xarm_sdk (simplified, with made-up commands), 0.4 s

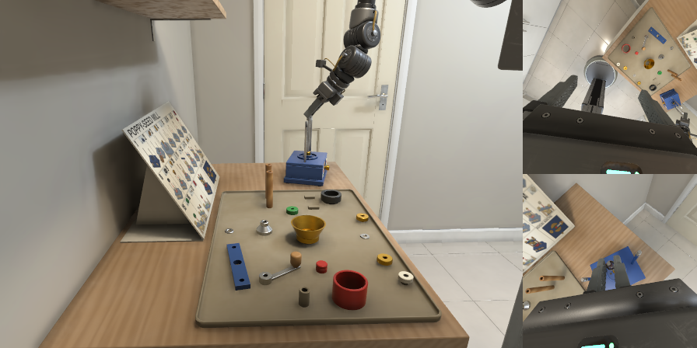R 170 -697 1083, 31 -56 -77, -87 -49 0, 15. L 454 -48 1432, 0 0 -100, 0 -100 0, 110. Base. Camera 876 193 1275, -48 -81 -34, -86 51 -1
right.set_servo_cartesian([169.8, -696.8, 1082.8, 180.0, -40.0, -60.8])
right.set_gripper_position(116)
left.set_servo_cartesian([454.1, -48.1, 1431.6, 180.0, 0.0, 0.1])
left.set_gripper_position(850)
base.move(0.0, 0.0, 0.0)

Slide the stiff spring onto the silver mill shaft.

right.set_servo_cartesian([171.1, -697.4, 1003.4, 179.9, -40.0, -60.7])
right.set_gripper_position(54)
left.set_servo_cartesian([454.5, -49.2, 1431.4, 180.1, 0.0, 0.0])
base.move(-0.2, 0.0, 0.0)
